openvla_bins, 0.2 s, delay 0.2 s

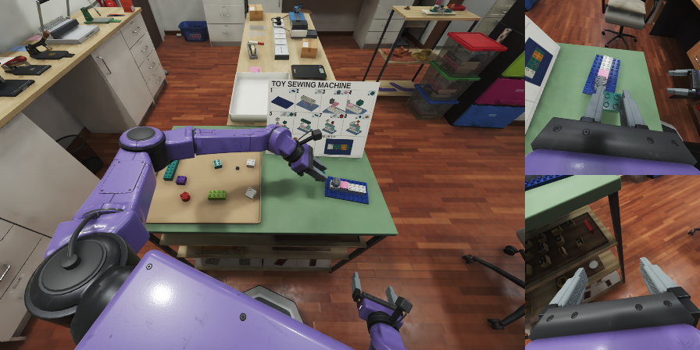R 351 351 627, 32 -27 91, 92 31 -23, 94. L 201 -8 663, 78 46 43, -15 80 -59, 30. Base. Head 23 54. Camera 1432, 0 -59 -81

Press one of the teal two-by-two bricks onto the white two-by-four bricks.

128 128 128 128 128 128 255 155 130 133 127 131 131 1 128 128 128 128 128
